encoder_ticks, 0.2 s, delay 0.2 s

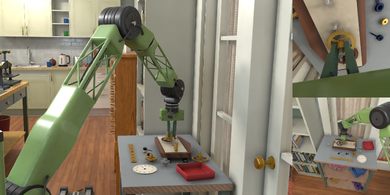R joints -7 35 97 0 47 -43, 864 93 73, 0 0 -100, -77 64 0, 16. Torso joints 535. Base. Camera -353 -889 526, 72 68 -16, 69 -72 1
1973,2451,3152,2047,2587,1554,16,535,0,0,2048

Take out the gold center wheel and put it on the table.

1973,2427,3127,2048,2637,1554,8,535,0,0,2048
